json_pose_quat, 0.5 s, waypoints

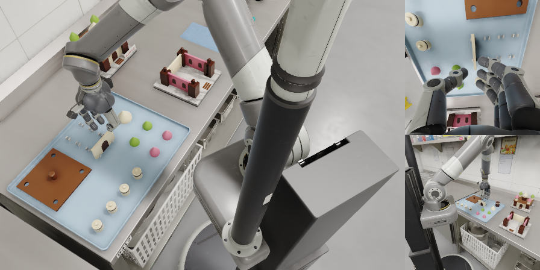R 500 305 125, 0 0 -100, 91 41 1, 19, tips 0 -22 176, 30 20 178, 0 20 178, -30 20 178. Base. Camera -227 360 1031, 49 -28 -83, -49 -87 1
{"arm": {"position": [0.500, 0.305, 0.125], "rotation": [0.000, 0.545, 0.838, 0.003], "gripper": 0.019, "thumb": [0.000, -0.022, 0.176], "index": [0.030, 0.020, 0.178], "middle": [0.000, 0.020, 0.178], "ring": [-0.030, 0.020, 0.178]}, "base": [0.000, 0.000, 0.000]}

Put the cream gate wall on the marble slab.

{"arm": {"position": [0.490, 0.336, 0.097], "rotation": [0.000, 0.489, 0.872, -0.001], "middle": [0.000, 0.020, 0.179]}}
